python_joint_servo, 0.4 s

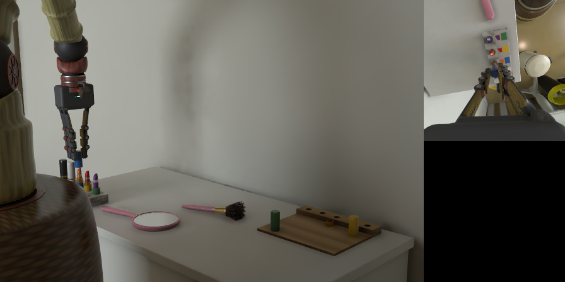R joints -47 32 29 73 -1 46 -33, 484 490 126, 0 -1 -100, -99 15 -1, 19. Torso joints 248. Base. Camera -308 -874 477, 67 71 -21, 73 -69 -1
arm.servo_j([-0.826, 0.551, 0.511, 1.268, -0.011, 0.808, -0.585])
arm.gripper.move(0.019)
torso.move(0.248)
base.move(0.000, 0.000, 0.000)

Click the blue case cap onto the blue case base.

arm.servo_j([-0.826, 0.580, 0.525, 1.259, -0.012, 0.774, -0.584])
arm.gripper.move(0.000)
